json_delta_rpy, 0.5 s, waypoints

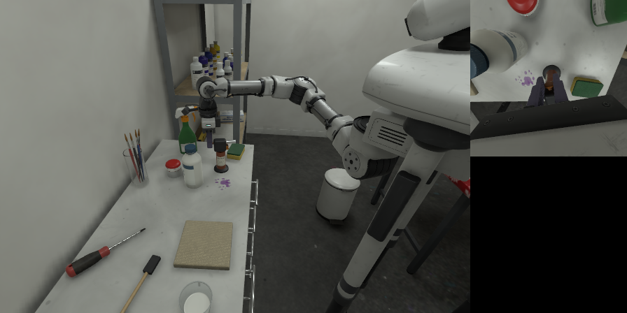R 737 216 991, 0 1 -100, 84 -54 -1, 18. Camera 55 643 1463, 64 -53 -56, -63 -78 1

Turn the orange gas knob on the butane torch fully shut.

{"arm": {"position": {"x": -0.2, "y": 0.2, "z": -2.3}, "rotation": {"roll": -8.9, "pitch": -13.8, "yaw": 1.0}, "grip": 0.14}}
